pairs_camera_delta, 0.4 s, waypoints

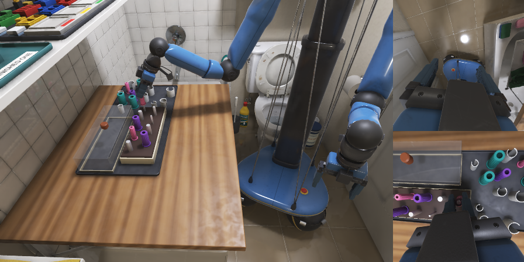R -250 -167 1032, -46 72 52, -16 -65 75, 19. L 427 177 728, 4 75 66, -89 -27 37, 94. Camera 683, -4 -75 -66

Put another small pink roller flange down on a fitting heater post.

R: position x=+2 y=+27 z=+23 rotation rx=+0.0 ry=-0.1 rz=+0.1 grip=-4 | L: position x=+0 y=+0 z=+0 rotation rx=+0.0 ry=-0.7 rz=-0.6
